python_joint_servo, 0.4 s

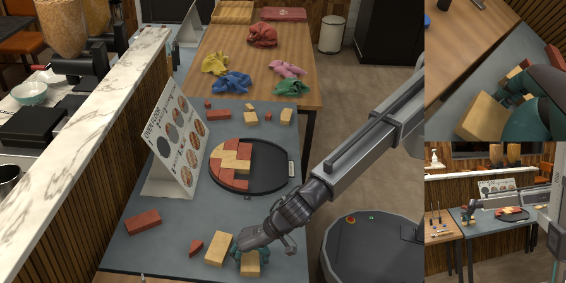R joints -60 76 251 -30 -51 56, 506 664 820, -1 0 -100, 95 31 -1, 51, tips 15 14 122, 24 80 123, 6 80 123, -8 31 78, -18 32 70. Torso joints 700. Base. Camera 346 1320 1745, 30 -75 -59, -93 -36 -2
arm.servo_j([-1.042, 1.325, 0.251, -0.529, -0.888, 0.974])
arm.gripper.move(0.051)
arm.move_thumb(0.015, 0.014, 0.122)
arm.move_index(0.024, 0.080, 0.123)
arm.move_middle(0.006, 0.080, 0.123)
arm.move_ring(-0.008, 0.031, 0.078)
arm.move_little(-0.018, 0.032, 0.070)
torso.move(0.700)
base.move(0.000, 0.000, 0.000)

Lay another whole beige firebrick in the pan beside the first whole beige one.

arm.servo_j([-1.043, 1.339, 0.248, -0.525, -0.900, 0.967])
arm.gripper.move(0.034)
arm.move_thumb(0.018, 0.050, 0.111)
arm.move_index(0.022, 0.061, 0.121)
arm.move_middle(0.006, 0.059, 0.117)
arm.move_ring(-0.008, 0.029, 0.071)
arm.move_little(-0.015, 0.031, 0.063)
